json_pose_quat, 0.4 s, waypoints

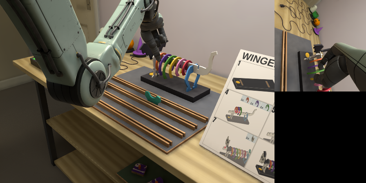R 549 406 159, 34 -10 -94, 43 90 6, 11, tips 20 34 148, 21 77 150, 8 53 89, -13 48 80. Base. Camera 108 -402 464, 36 82 -44, 91 -41 -1
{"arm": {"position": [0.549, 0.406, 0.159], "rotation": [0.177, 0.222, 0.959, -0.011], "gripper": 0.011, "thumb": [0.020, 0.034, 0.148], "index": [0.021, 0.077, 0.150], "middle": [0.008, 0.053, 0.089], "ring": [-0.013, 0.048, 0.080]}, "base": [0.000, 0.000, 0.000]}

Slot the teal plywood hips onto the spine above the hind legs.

{"arm": {"position": [0.515, 0.363, 0.126], "rotation": [0.215, 0.443, 0.869, -0.040], "gripper": 0.014, "thumb": [0.020, 0.033, 0.148], "index": [0.021, 0.079, 0.151], "middle": [0.009, 0.053, 0.089], "ring": [-0.013, 0.048, 0.081]}, "base": [0.000, 0.000, -0.001]}
